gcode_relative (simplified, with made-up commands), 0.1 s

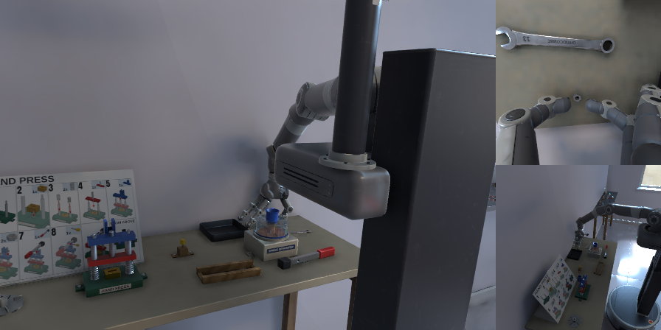R 749 -191 18, 0 1 -100, 11 99 1, 23, tips 0 -24 158, 30 114 166, 0 22 160, -30 125 157. Base. Camera -539 572 558, 88 -44 -20, -43 -90 5

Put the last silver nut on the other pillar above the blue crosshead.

G91 G1 X-0.2 Y0.4 Z0.8 A-0.1 B0.1 C1.4 S23.1
M100 (index) 0.0 -0.1 -1.1
